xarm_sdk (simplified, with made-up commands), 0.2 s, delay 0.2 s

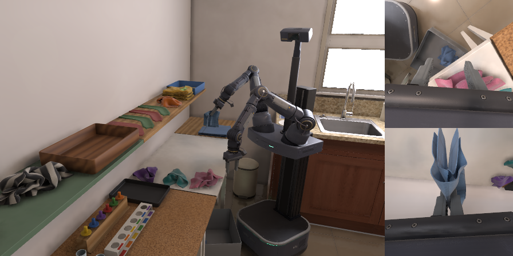R 334 -425 1062, 50 -28 -82, 48 88 0, 4. L 537 94 872, 0 -1 -100, 100 0 0, 55. Base. Camera 1540 1276 1670, -49 -81 -33, -86 52 1
right.set_servo_cartesian([333.8, -424.5, 1062.3, -179.7, 34.6, 151.4])
right.set_gripper_position(34)
left.set_servo_cartesian([537.2, 94.5, 871.8, -180.0, 0.3, 90.0])
left.set_gripper_position(429)
base.move(0.0, 0.0, 0.0)

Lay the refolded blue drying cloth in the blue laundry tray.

right.set_servo_cartesian([313.4, -470.8, 1148.9, -179.5, 34.9, 145.6])
right.set_gripper_position(43)
left.set_servo_cartesian([537.3, 94.2, 871.8, -180.0, 0.3, 90.0])
